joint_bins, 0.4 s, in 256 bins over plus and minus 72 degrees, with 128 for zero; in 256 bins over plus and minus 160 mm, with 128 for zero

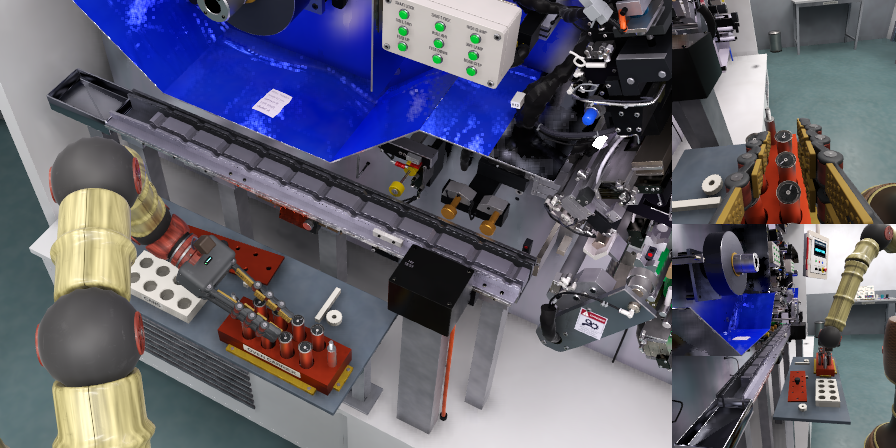R joints -54 45 31 77 -46 86 -18, 454 255 126, 24 -90 -37, -97 -24 -3, 28. Torso joints 259. Base. Camera -29 -457 1428, 42 47 -78, 73 -68 -2

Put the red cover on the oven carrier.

134 120 122 122 149 123 140 84 128 128 128 128
